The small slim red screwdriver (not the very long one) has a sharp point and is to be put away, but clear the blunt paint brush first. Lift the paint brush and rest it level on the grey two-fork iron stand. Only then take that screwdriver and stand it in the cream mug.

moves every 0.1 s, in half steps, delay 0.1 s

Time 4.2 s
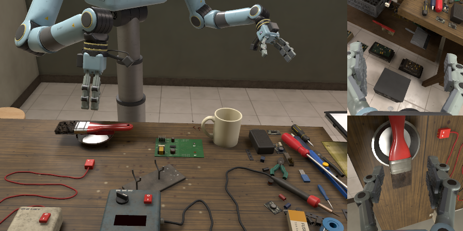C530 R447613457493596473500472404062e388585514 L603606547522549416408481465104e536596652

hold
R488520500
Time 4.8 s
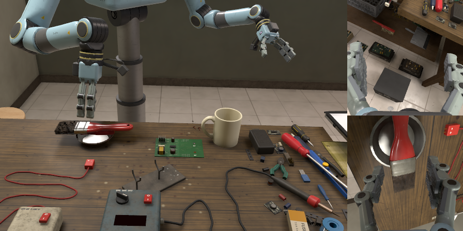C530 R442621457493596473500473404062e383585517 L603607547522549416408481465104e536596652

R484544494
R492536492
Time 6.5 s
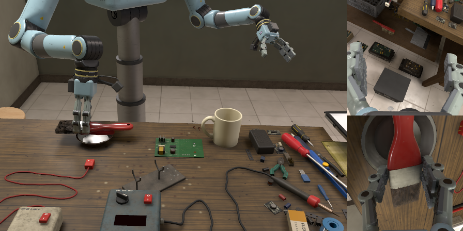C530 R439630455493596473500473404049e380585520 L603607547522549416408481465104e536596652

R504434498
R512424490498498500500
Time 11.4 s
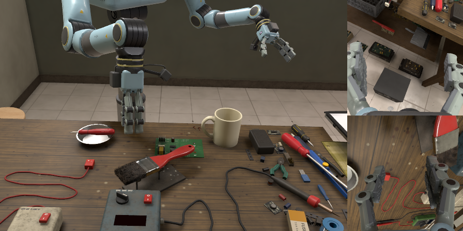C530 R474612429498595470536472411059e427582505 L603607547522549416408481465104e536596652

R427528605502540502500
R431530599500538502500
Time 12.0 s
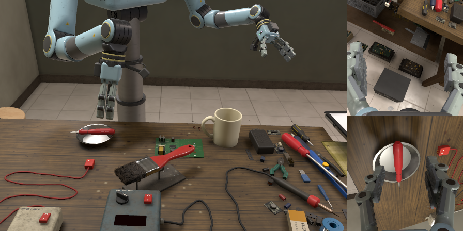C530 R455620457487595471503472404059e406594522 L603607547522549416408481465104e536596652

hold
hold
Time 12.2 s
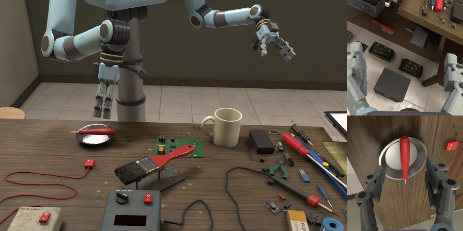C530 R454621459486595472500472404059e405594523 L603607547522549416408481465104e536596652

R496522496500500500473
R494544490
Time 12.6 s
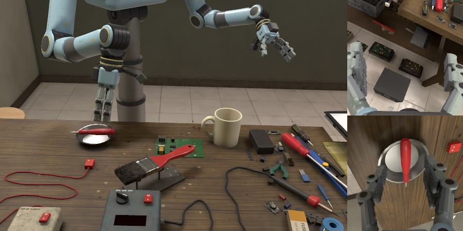C530 R454625458486595473500472404050e404595524 L603607547522549416408481465104e536596652

R496540488
R496532492
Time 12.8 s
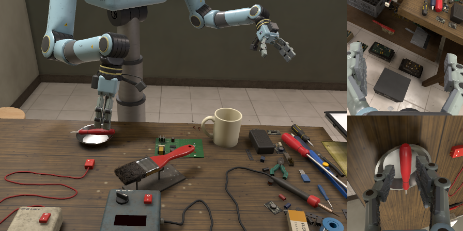C530 R453630456486595473500473404033e404595524 L603607547522549416408481465104e536596652

R496518496
hold
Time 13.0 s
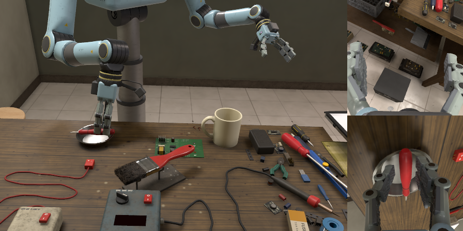C530 R453634455486595473500473404032e404595525 L603607547522549416408481465104e536596652

hold
hold
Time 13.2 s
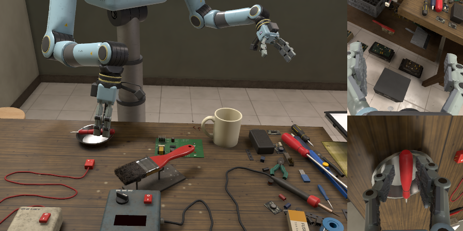C530 R453635455486595473500472404032e404595525 L603607547522549416408481465104e536596652

hold
R500500500500502500467
hold
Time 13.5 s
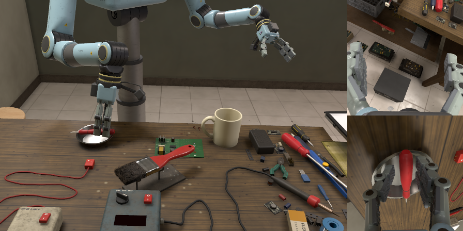C530 R453635455486595473500472404032e404595525 L603607547522549416408481465104e536596652

R500500500500500500500
hold
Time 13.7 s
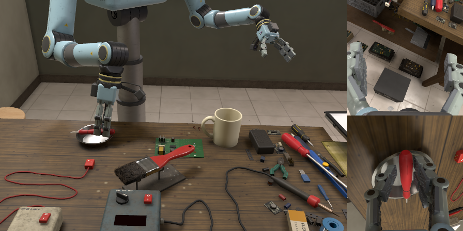C530 R453635455486595473499472404021e404595525 L603607547522549416408481465104e536596652

hold
hold
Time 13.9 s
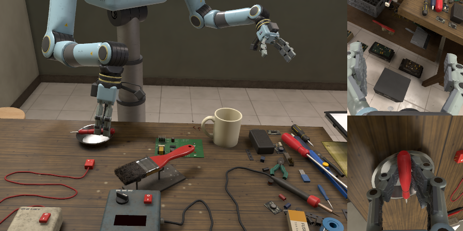C530 R453635455486595473500472404016e404595525 L603607547522549416408481465104e536596652

R500494500
R500474500
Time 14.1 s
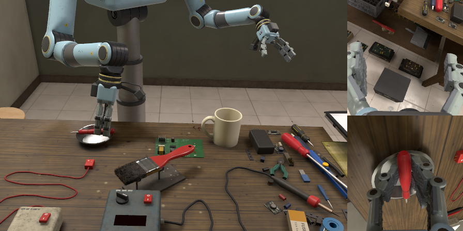C530 R453635455486595473500472404016e404595525 L603607547522549416408481465104e536596652

R502450500
R508422500500500496500
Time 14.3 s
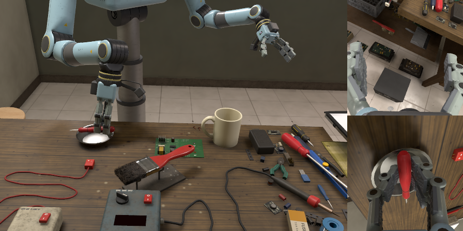C530 R453632455486595472500472404016e404595524 L603607547522549416408481465104e536596652

R522404500498502492500
R562408499494504476500
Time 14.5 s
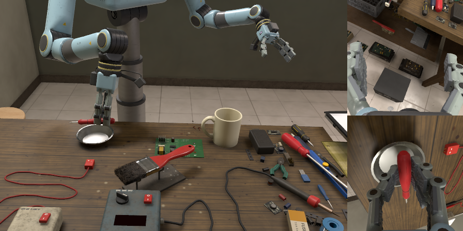C530 R454623455488595472500472404016e403594522 L603607547522549416408481465104e536596652

R604422499490506460500
R632436499487508450500
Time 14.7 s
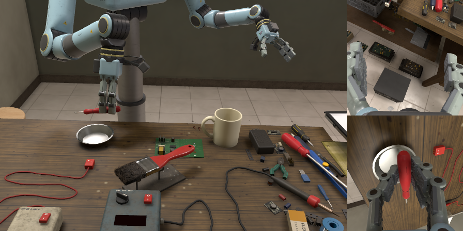C530 R461614455496595470495469405016e405592519 L603607547522549416408481465104e536596652

R638442498487508446500
R640448500487508444500
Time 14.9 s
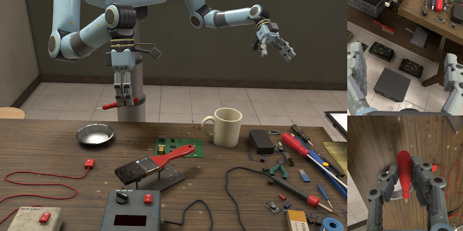C530 R475608455512593465487467407016e412593519 L603607547522549416408481465104e536596652

R642452500487508442500
R644456500489510442500
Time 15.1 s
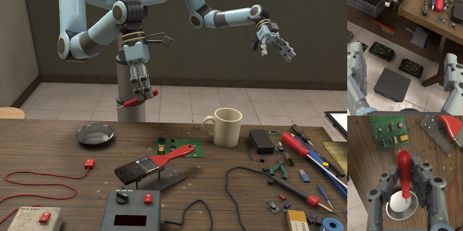C530 R489603455528588461478467408016e419594520 L603607547522549416408481465104e536596652

R644458498491510440500
R644462498493510438500
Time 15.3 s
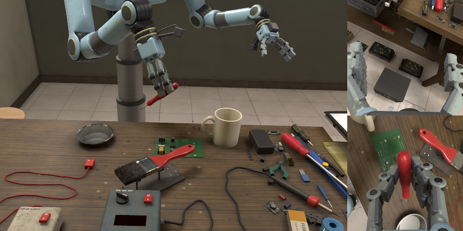C530 R503598454543580457468469410016e426595524 L603607547522549416408481465104e536596652

R644466500495510438500
R644472500497510438500
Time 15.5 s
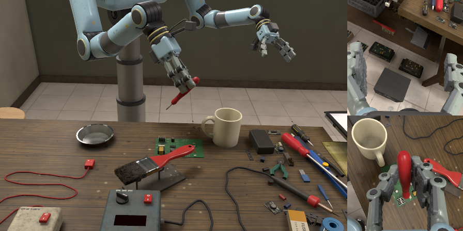C530 R518595454557568454459475412016e433595528 L603607547522549416408481465104e536596652

R640476502497510440500
R622482503497508446500
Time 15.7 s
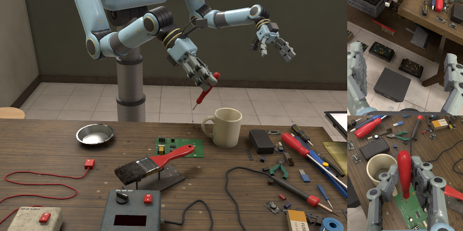C530 R532592454568555452452484414016e440594532 L603607547522549416408481465104e536596652

R594486503498506456500
R552492501500504474500
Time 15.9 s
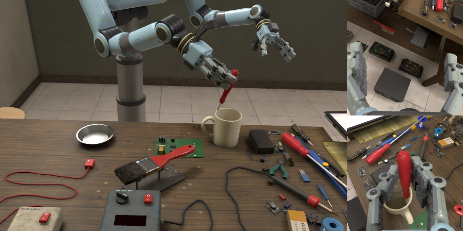C530 R544590454575542449447492415016e446593535 L603607547522549416408481465104e536596652

R518498502
hold
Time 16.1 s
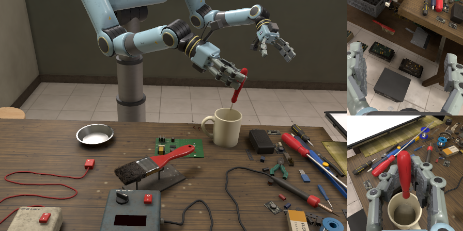C530 R549589454578536448446497416016e449593537 L603607547522549416408481465104e536596652

hold
R502514504
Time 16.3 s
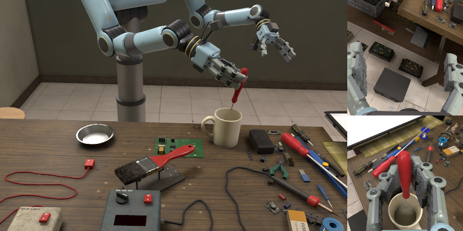C530 R549589454578536448446497416016e450593537 L603607547522549416408481465104e536596652

R502532506502500500500
R500558506
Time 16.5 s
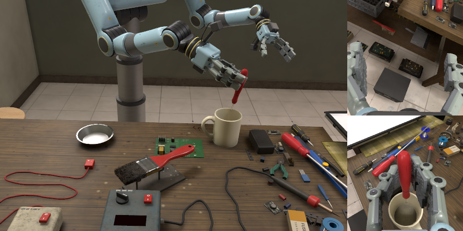C530 R549591455578536448446497416016e450593537 L603607547522549416408481465104e536596652

R498572504
R498578500
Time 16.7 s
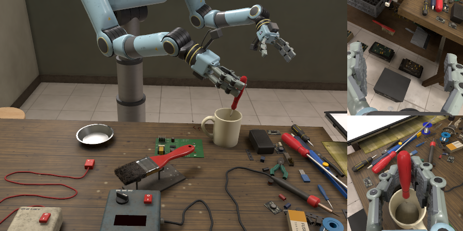C530 R549598455578536449446498416016e449593538 L603607547522549416408481465104e536596652

R498570500
R498556502
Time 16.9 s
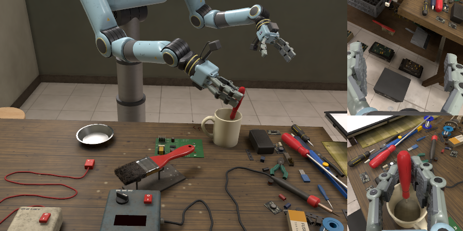C530 R549605455578536449446498416016e447594539 L603607547522549416408481465104e536596652

R498540502
R498530500
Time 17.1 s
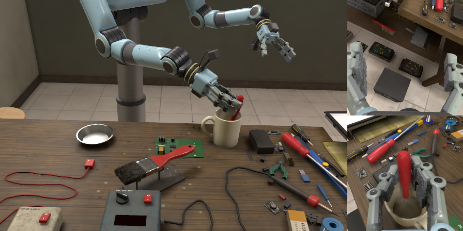C530 R549611455578536449446498416016e447595539 L603607547522549416408481465104e536596652

R498524500
R500514500
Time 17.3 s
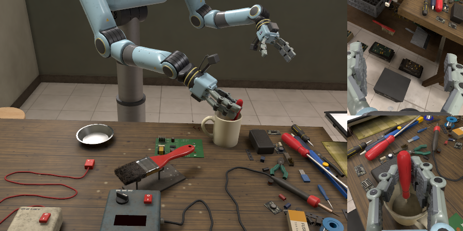C530 R549614455578536449446498416016e446595539 L603607547522549416408481465104e536596652

hold
hold
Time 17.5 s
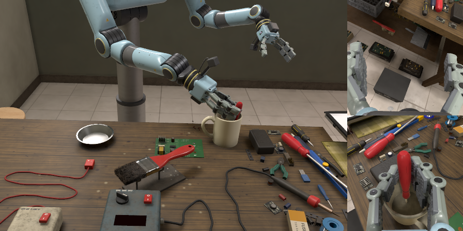C530 R549615455578536449446498416016e446595539 L603607547522549416408481465104e536596652

hold
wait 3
R500496502
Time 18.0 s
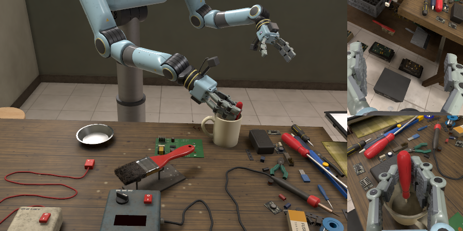C530 R549615455578536449446498416016e446595539 L603607547522549416408481465104e536596652

hold
hold
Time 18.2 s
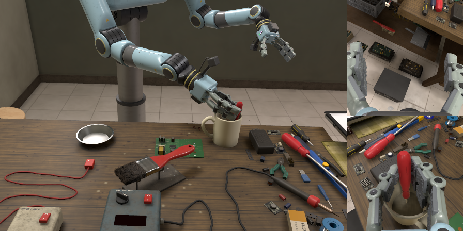C530 R549615455578536449446498416016e446595539 L603607547522549416408481465104e536596652

R498500500
R498500500500500500513
hold
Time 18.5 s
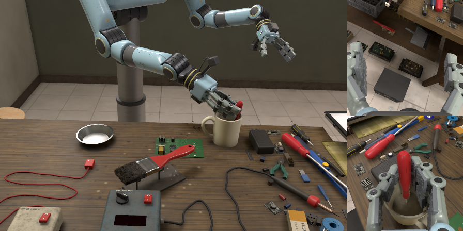C530 R549615455578536449446498416016e446595539 L603607547522549416408481465104e536596652

hold
hold
